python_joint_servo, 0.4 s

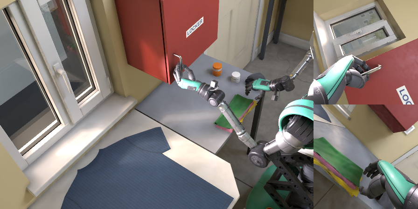R joints 72 61 -105 139 -4 -74 91, 408 -124 823, 31 -1 -95, 94 14 31, 38, tips 15 20 124, 21 74 125, 4 73 125, -12 74 121, -27 76 109. L joints 27 2 1 117 -4 -31 107, 627 214 1184, 77 -54 34, -58 -82 0, 0, tips 16 -45 121, 27 -52 123, 5 -50 121, -12 -54 122, -27 -55 110. Torso joints 233. Base. Camera -88 1105 2169, 48 -48 -73, -77 -63 -9
right.servo_j([1.254, 1.059, -1.824, 2.427, -0.077, -1.288, 1.596])
right.gripper.move(0.038)
right.move_thumb(0.015, 0.020, 0.124)
right.move_index(0.021, 0.074, 0.125)
right.move_middle(0.004, 0.073, 0.125)
right.move_ring(-0.012, 0.074, 0.121)
right.move_little(-0.027, 0.076, 0.109)
left.servo_j([0.477, 0.038, 0.019, 2.049, -0.070, -0.544, 1.870])
left.gripper.move(0.000)
left.move_thumb(0.016, -0.045, 0.121)
left.move_index(0.027, -0.052, 0.123)
left.move_middle(0.005, -0.050, 0.121)
left.move_ring(-0.012, -0.054, 0.122)
left.move_little(-0.027, -0.055, 0.110)
torso.move(0.233)
base.move(0.000, 0.000, 0.000)

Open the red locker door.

right.servo_j([1.254, 1.054, -1.824, 2.427, -0.075, -1.294, 1.595])
left.servo_j([0.464, 0.059, 0.014, 2.067, -0.086, -0.543, 1.901])
left.move_thumb(0.022, -0.075, 0.104)
left.move_index(0.020, -0.035, 0.115)
left.move_middle(0.005, -0.046, 0.120)
left.move_ring(-0.012, -0.052, 0.122)
left.move_little(-0.027, -0.054, 0.110)
base.move(0.000, 0.000, 0.001)
